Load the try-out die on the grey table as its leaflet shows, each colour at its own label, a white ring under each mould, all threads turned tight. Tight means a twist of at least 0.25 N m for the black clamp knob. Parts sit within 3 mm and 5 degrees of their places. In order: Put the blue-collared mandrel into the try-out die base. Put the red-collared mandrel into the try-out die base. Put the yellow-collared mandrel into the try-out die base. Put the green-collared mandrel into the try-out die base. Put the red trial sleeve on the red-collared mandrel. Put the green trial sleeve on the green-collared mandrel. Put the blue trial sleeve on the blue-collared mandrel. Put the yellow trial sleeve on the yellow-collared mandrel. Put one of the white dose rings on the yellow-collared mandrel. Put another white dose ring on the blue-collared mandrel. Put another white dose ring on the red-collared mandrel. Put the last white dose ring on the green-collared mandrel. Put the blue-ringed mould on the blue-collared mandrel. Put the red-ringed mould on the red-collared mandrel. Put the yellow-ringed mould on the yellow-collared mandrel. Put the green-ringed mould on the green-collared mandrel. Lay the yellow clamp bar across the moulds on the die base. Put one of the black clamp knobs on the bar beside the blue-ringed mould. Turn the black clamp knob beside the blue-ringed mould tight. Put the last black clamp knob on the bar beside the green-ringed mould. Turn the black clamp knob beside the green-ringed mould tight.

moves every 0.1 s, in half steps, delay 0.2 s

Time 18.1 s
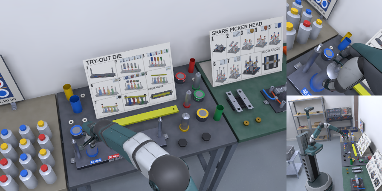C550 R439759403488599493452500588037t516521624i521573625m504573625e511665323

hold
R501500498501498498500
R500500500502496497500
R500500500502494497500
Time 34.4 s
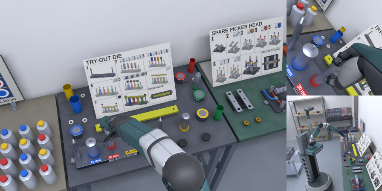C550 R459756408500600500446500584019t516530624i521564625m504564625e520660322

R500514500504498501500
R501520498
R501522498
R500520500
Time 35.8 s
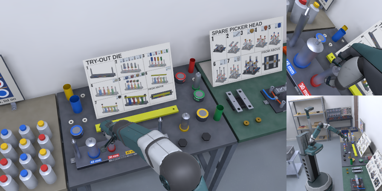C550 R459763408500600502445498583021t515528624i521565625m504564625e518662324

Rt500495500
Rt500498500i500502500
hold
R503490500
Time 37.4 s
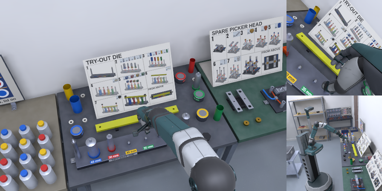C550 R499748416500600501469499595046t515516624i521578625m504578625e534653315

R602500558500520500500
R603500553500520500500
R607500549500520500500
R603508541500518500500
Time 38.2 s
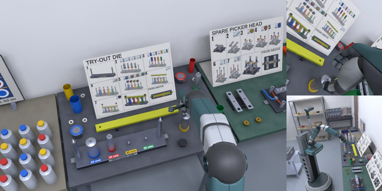C550 R540751437500600500498500600046t515516624i521578625m504578625e545659328

hold
hold
hold
hold
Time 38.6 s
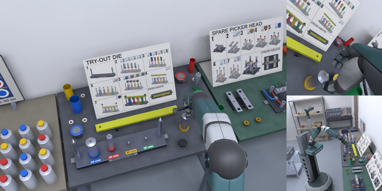C550 R543756439500600500501500600046t515516624i521578625m504578625e547662332

R500514500
R500528500
R499542502
R500548500t500501500
R500542500t500505500i500497500m501499500
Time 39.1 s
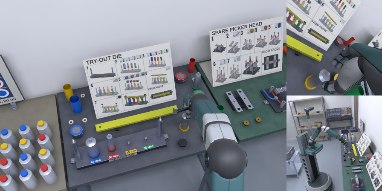C550 R544759438500600500501500600046t515516624i521578625m504578625e547663333

R500532500t500501500i500499500m501500500
R500518500t500505500i500496500m500498500
Rt500499500i500499500
hold
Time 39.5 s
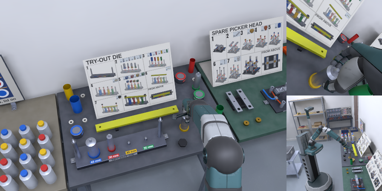C550 R544767439500600500501500600043t515519624i521576625m504577625e547666337

Rt500504500i500494500m500495500
Rt500501500i500497500m500497500
Rt500505500i500497500m500499500
Rt501510499i500494499m500498500
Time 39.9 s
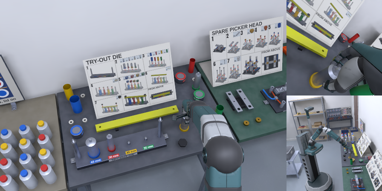C550 R544769439500600500501500600037t515521624i521572625m504573625e547666337

Rt501514497i499491498m500496499
Rt501513497
R500496500t501513497i499490498m500496499
R500484500
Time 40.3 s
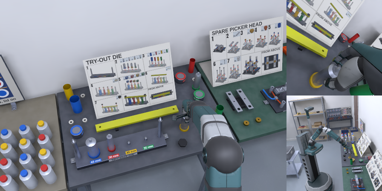C550 R543769439500600500501500600030t515525624i521570625m504571625e547666337

R498466496i500489497
R489446479500498500500
R478434457500496500500
R467444433500494500500
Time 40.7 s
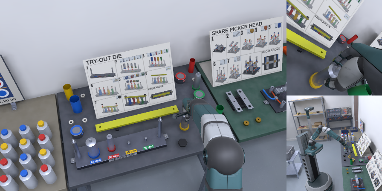C550 R543764438500600500500500600030t515525624i521570625m504570625e547665335

R459462417500492500500
R457474410500490500500
R452476409498488499500
R438476420497486500500
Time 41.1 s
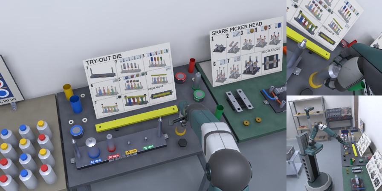C550 R536754422500600501495499600029t515525624i521569625m504570625e545655321

R422480438497484500500
R407486470499480502500
R396492499500478500500
R393496520499480502500
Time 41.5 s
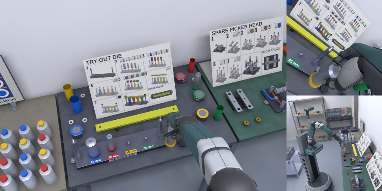C550 R522749407500600500483500599029t515525624i521569625m504570625e543648307

R392498527499480502500
R392498527500480500500
R393500522500482500500
R400512517500484503500
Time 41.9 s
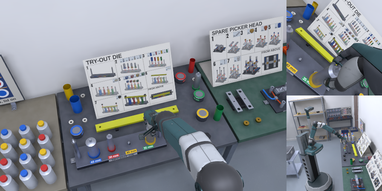C550 R500748411501600500468500595029t515525624i521569625m504570625e537650311

R412526512502486501500
R442532505
R473532502500496500500
R490520500
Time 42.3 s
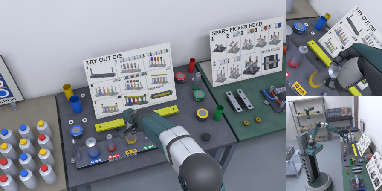C550 R480752414501600500457500590029t515525624i521569625m504570625e529656319

hold
hold
hold
R500504497503498500500
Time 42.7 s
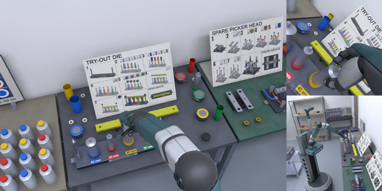C550 R478756414501600500456500590029t515525624i521569625m504570625e527658322

R500512497504496498500
R501518498501496498500
R500522500
R500522500
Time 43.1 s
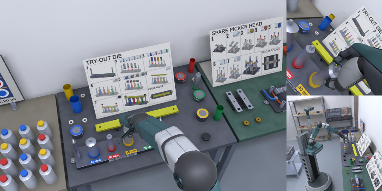C550 R478758414501600501455499589029t515525624i521569625m504570625e526658322

R501520498
R501512498
hold
hold
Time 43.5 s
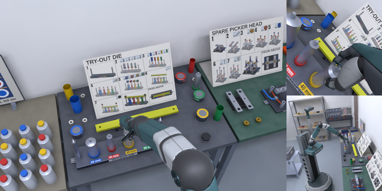C550 R478763414502600501454500589029t515525624i521569625m504570625e525659324

Rt501507499i500495499m500499500
R500502500t501500500i500499500m500499500
Rt500498500i500502500m500502500
Rt500496500i500504500m500504500
R501500498t500496500i500504500m500505500
Rm500503500
Rt500497500
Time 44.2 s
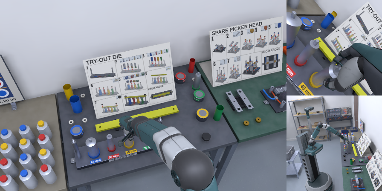C550 R478763414501600501454500589034t515523624i522572625m504572625e525660324

hold
R500492500
R500480500m500501500
R502460497
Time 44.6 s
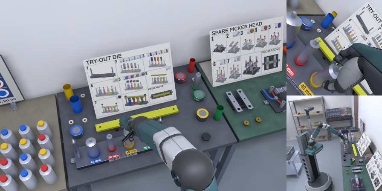C550 R478763414502600501454500589041t515519624i522575625m504575625e525660324

R506438489
R511432476500500500500
R522446456
R524468453
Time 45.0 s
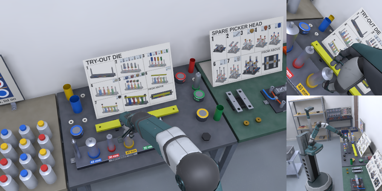C550 R479753412501600502454499589042t515519624i522575625m504576625e527656320

R520486462
R511496476
hold
hold
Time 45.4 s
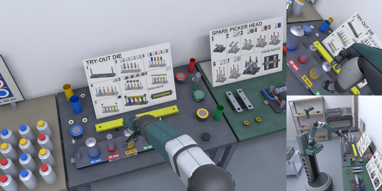C550 R484747403501600502455499589042t515519624i522575625m504576625e532651310

hold
hold
B507500500
B518500500
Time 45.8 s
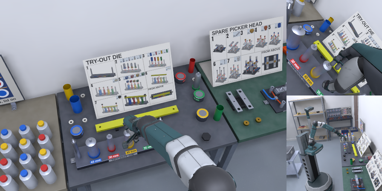C550 R484747402502600501455499589042t515519624i522575625m504576625e533650309

B531500500
B542500499
B551500499
B557500499
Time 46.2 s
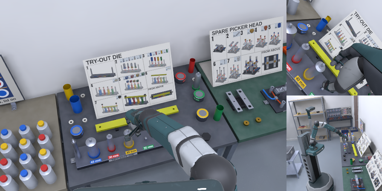C550 R486747412502600502454499589042t515519624i522575625m504576625e535650316

B561500500
B563500500
B561500499
B556500499
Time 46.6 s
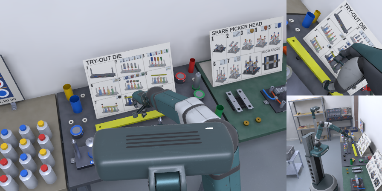C550 R493747437502600501455499589042t515519624i522575625m504576625e541650340

B550500500
B541500500
B529500500
R501498496 B517500500
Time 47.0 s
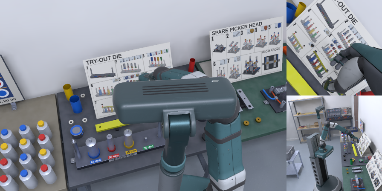C550 R499747460502600501455500589042t515519624i522575625m504576625e547650364

hold
hold
hold
hold
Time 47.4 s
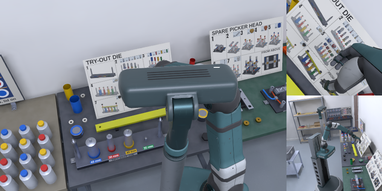C550 R501747466502600501455500589042t515519624i522575625m504576625e549650372

hold
hold
R511498509500502500500
R524496521500506500500
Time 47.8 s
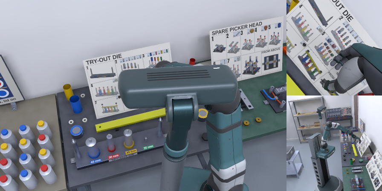C550 R501747466502600501455500589042t515519624i522575625m504576625e549650372

R541496535500510500500
R557496547500514500500
R571498556500518500500
R579500558499520502500
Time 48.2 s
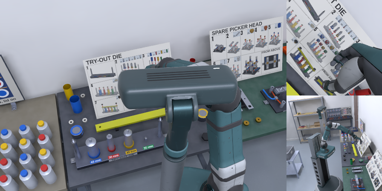C550 R505746470502600501459500591042t515519624i522575625m504576625e550651374

R586498555500520500500
R589498552500520500500
R591496549502520501500
R592498548502520501500
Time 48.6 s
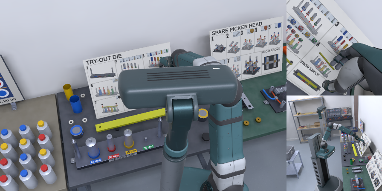C550 R523746484501600500474500597042t515519624i522575625m504576625e553653380

R595498542500520500500
R597502539500518500500
R597506536500518500500
R595514532500518500500
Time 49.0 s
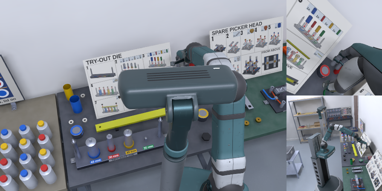C550 R543745494500600500489500599042t515519624i522575625m504576625e557656386

R583530525503514500500
R566542516501512498500
R543540511
R522532505
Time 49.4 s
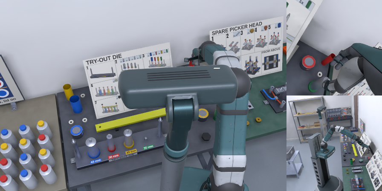C550 R561750501500600500501500600042t515519624i522575625m504576625e563659392

R507518501
hold
hold
R502514501
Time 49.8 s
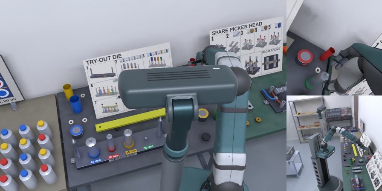C550 R565756502500600500503500600042t515519624i522575625m504576625e565662395

R502528501
R502540501
R500546500502502501500
R500544500t500505500i499497500m500499500
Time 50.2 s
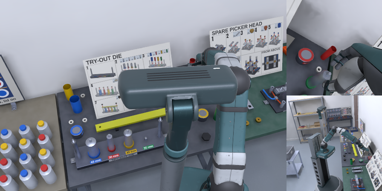C550 R565760502501600500503500600042t515519624i522575625m504576625e565663397

R500534500500500500500t500502500i500498500m500497500
R500518500t500505500i500497500m500499500
Rt500499500i500500501m500498500
Rt500499500i500501500
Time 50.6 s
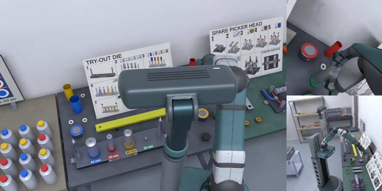C550 R565769502500600500504500600037t515521624i521573625m504574625e565666400

Rt500509500i500494500m500489500
Rm500489500
Rt500504500i500494500m500496500
Ri500498500
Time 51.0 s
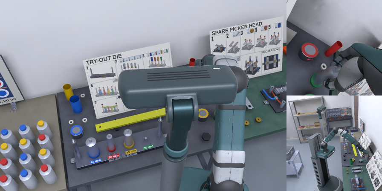C550 R565769502500600500504500600028t515525624i521570626m504568625e565666401

Rt501507498i500496499m501498499
Rt501512497i499493498m501496499
R501492498
R500476500m500496499
R497452498i500493498
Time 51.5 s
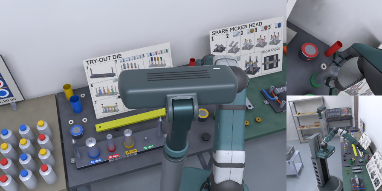C550 R565769502500600500504500600025t515527624i521567626m504566625e565666401

R491428495500498500500t501513497i500492498m500495498
R476416489500496500500t501514496i500491497
R456418478500492500500t501515496
R436436465500488500500
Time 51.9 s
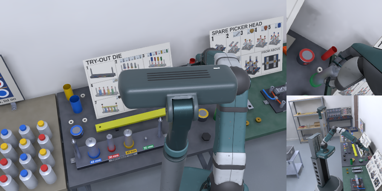C550 R564757502500600500503500600024t515527624i521567625m504566625e564663396

R422460454500486500500i499491498
R414480447500484500500
R411494442497482500500
R413502436497482500500
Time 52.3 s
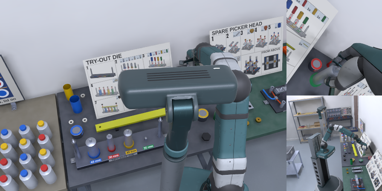C550 R550745493500600501494499600024t515527624i521567625m504566625e561655386

R415504433500482500500
R418504430500482500500
R420504427499482502500
R423504424499482502500
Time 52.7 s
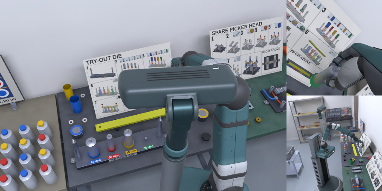C550 R532745479501600501480499598024t515527624i521567625m504566625e557651376

R428504420499482502500
R432504415499480502500
R434504412500480500500
R438504410497480500500
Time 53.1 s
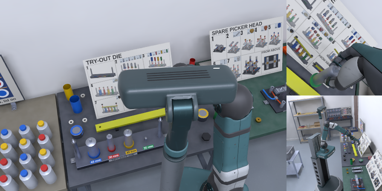C550 R517746462500600501466499594024t515527624i521567625m504566625e555648366

R444504407497480500500
R449504403499480502500
R454506400499478502500
R460514405500480500500
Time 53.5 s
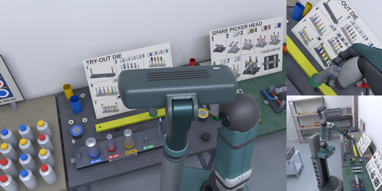C550 R505747442500600501452500588024t515527624i521567625m504566625e556645356

R468526411497480500500
R477532433497486500500
R485534460499492502500
R492526481
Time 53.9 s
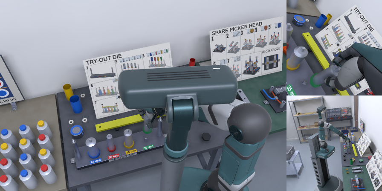C550 R499752423501600501440500580024t515527624i521567625m504566625e560644347

hold
R498502496
hold
hold
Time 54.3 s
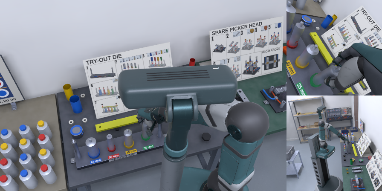C550 R498756419500600500438500578024t515527624i521567625m504566625e559644348

R499508502
R500516503
R502520501
R500522500
R500522500
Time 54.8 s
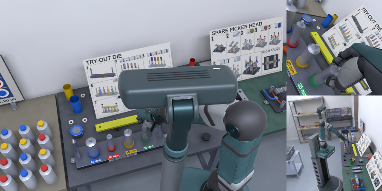C550 R497758419500600500438500578024t515527624i521567625m504566625e558644349

R500518500
R501510498
hold
hold
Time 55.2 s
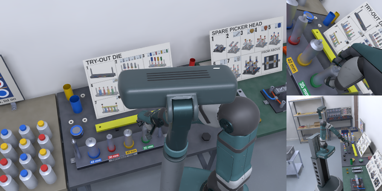C550 R497763419500600500438500578024t515527624i521567625m504566625e555645353

hold
R500502500t500507498i500495499m500497499
Rt501500500i500500501m500499500
Rt500498500i500502500m500502500
Rt500496500i500504500m500505500
Rt500495500i500506499m500507500
hold
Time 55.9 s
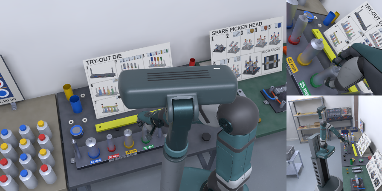C550 R497763419500600500438500578027t515525624i521568626m504566625e555645353

Ri500502500
hold
R502490501
R502476501
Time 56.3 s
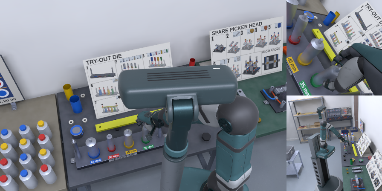C550 R497764419500600500438500578037t515521624i521574625m504573625e555645353

R504454508500502500500
R506430518500504500500
R517424536500510500500t500499500i500501500m500501500
R530434559500516500500
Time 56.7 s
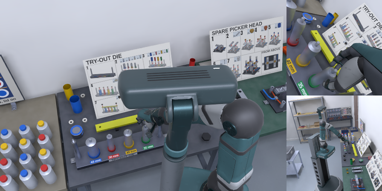C550 R498758420500600500439500579038t515521624i521573626m504573625e558644350

R542456579498520499500
R552480589498522499500
R562496590500524500500
R569500590503524500500
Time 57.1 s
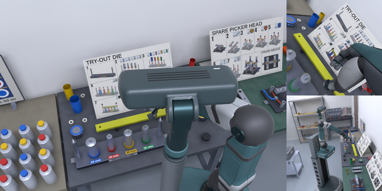C550 R503744432500600500448500585039t515520624i521574626m504574625e561644346

R573502588503522500500
R571506587501522498500
R570510589501520498500
R567512589501520498500
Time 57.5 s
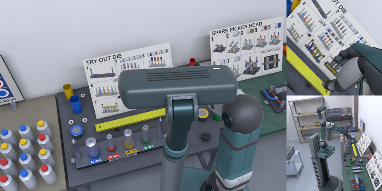C550 R516743451500600500464500593039t515520624i521574626m504574625e558645356

R567516589501518498500
R563518591503516500500
R560520591503514500500
R558522592501514498500
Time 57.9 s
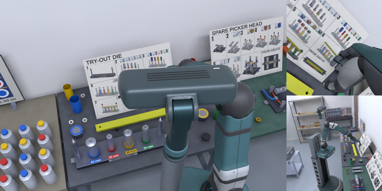C550 R529746470500600499477501597039t515520624i521574626m504574625e556648369

R556526593501512498500
R552528595503510500500
R548528594503510500500
R546530593503510500500
